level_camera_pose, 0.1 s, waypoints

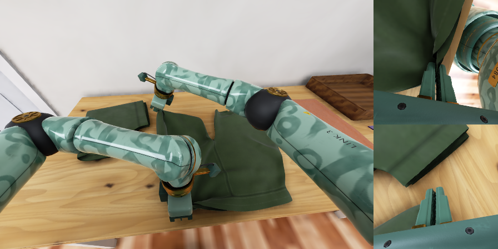R -134 375 465, -38 87 31, 19 -25 95, 4. L -14 423 90, 3 98 -19, 9 -20 -98, 4. Base. Head -6 46. Camera 1235, 0 72 70, 100 0 0
R466594366462587531519475595004 L496606273503598481509480402004 B500500500 E500500

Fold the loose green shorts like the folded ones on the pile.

R467584367462587531519475595000 L497606272502598481509481402000 E501497
